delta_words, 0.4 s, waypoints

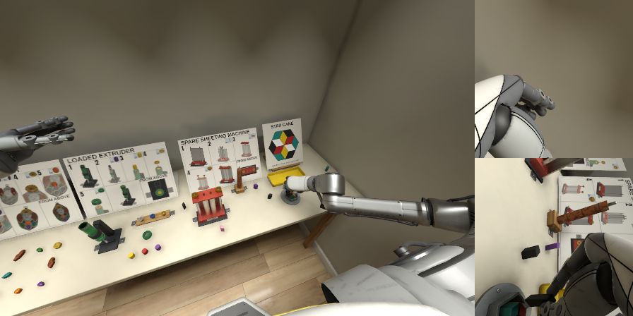R 262 646 484, 9 86 50, -97 -3 22, 1, tips 17 38 134, 17 63 135, 7 48 68, -11 46 60. L -440 214 348, 72 1 69, 69 -12 -72, 104, tips 9 10 133, 25 -112 135, 7 -113 135, -11 -113 131. Base. Camera 730, 0 67 74, 100 0 0

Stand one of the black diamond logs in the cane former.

R right 1 down 16 close 1t501510497i502491497m500500500r500499500 L right 0 B500500500
